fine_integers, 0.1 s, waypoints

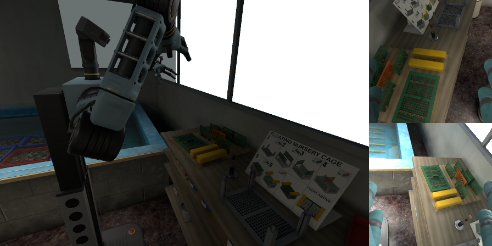R 312 -314 655, 34 82 -46, 94 -24 25, 112, tips 19 -66 131, 19 66 131, -19 66 131, -19 -66 131. L 493 275 538, 37 -71 -60, -93 -33 -17, 112, tips 19 66 131, 19 -66 131, -19 -66 131, -19 66 131. Base. Camera 135 -878 641, 37 87 -34, 92 -39 2
31227,-31403,65461,-17511,-15810,-12915,11170,1859,-6583,13116,1857,6567,13122,-1857,6567,13122,-1857,-6567,13122,49260,27455,53787,19959,-15333,11351,11170,1857,6612,13103,1857,-6616,13100,-1857,-6616,13100,-1857,6616,13100,0,0,0

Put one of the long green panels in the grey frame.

31230,-31402,65506,-17506,-15817,-12927,11170,1859,-6583,13117,1857,6567,13123,-1857,6567,13123,-1857,-6567,13123,49247,27491,53834,19953,-15332,11359,11170,1857,6612,13103,1857,-6616,13100,-1857,-6616,13100,-1857,6616,13100,537,-203,322
